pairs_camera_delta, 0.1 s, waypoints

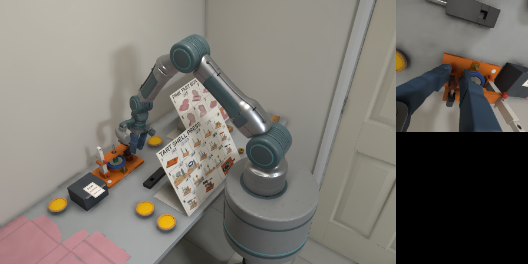R -292 81 1572, -23 81 55, -59 33 -74, 24. Base. Camera 1119, 0 -80 -60

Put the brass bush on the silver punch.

position x=+9 y=-13 z=+4 rotation rx=-0.1 ry=+0.1 rz=-0.1 | base forward=+0 left=+0 turn_left=+0.0
